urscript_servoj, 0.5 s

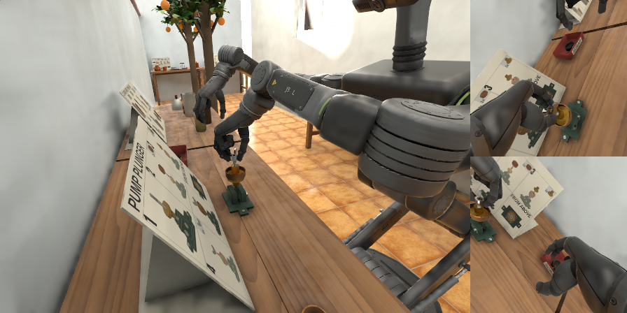R joints 98 82 -62 113 89 -77 17, 476 -369 192, 0 1 -100, 97 26 0, 62, tips 15 8 125, 24 85 125, 6 85 125, -10 40 66, -21 39 60. L joints 107 10 -82 97 68 -74 51, 492 -119 149, 0 1 -100, -77 63 0, 15, tips 15 -31 124, 24 -61 125, 6 -60 125, -10 -43 56, -22 -42 51. Torso joints 156. Base. Camera 678 429 416, -30 -86 -42, -93 35 -5
servoj([1.7083, 1.4253, -1.0764, 1.9722, 1.5466, -1.3448, 0.2980]) # right
rq_move(89) # right
set_thumb([0.015, 0.008, 0.125]) # right
set_index([0.024, 0.085, 0.125]) # right
set_middle([0.006, 0.085, 0.125]) # right
set_ring([-0.010, 0.040, 0.066]) # right
set_little([-0.021, 0.039, 0.060]) # right
servoj([1.8739, 0.1681, -1.4252, 1.7009, 1.1948, -1.2995, 0.8919]) # left
rq_move(216) # left
set_thumb([0.015, -0.031, 0.124]) # left
set_index([0.024, -0.061, 0.125]) # left
set_middle([0.006, -0.060, 0.125]) # left
set_ring([-0.010, -0.043, 0.056]) # left
set_little([-0.022, -0.042, 0.051]) # left
set_torso([0.156])
set_base([0.000, 0.000, 0.0000])

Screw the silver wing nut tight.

servoj([1.7090, 1.4244, -1.0757, 1.9760, 1.5454, -1.3466, 0.3026]) # right
rq_move(88) # right
set_ring([-0.010, 0.040, 0.065]) # right
set_little([-0.021, 0.039, 0.059]) # right
servoj([1.8731, 0.1743, -1.4243, 1.7051, 1.1953, -1.2994, 0.8896]) # left
rq_move(254) # left
set_thumb([0.016, -0.042, 0.121]) # left
set_index([0.022, -0.052, 0.122]) # left
set_middle([0.006, -0.056, 0.123]) # left
set_ring([-0.011, -0.043, 0.056]) # left
set_base([0.000, 0.000, 0.0001])
